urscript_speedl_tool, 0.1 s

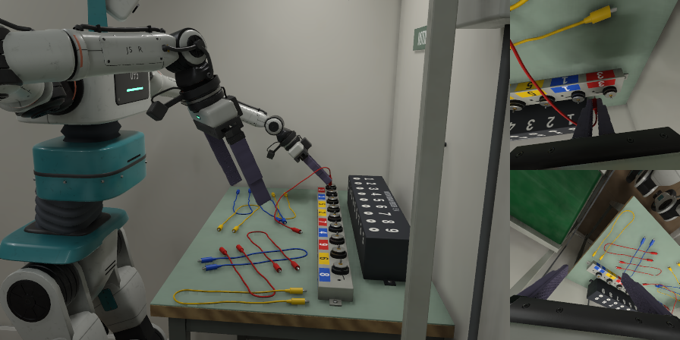R -13 220 825, 39 91 16, -37 0 93, 128. L 249 397 1582, 70 71 -9, 12 0 99, 11. Base. Camera 1251, 0 22 97, 100 -1 0

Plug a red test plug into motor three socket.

speedl(in_tool([0.000, 0.000, 0.000, 0.00, 0.00, 0.00]), a=5) # right
rq_move(0) # right
speedl(in_tool([0.020, 0.002, 0.020, 0.00, 0.00, 0.00]), a=5) # left
rq_move(255) # left
set_base([0.000, 0.000, 0.00])
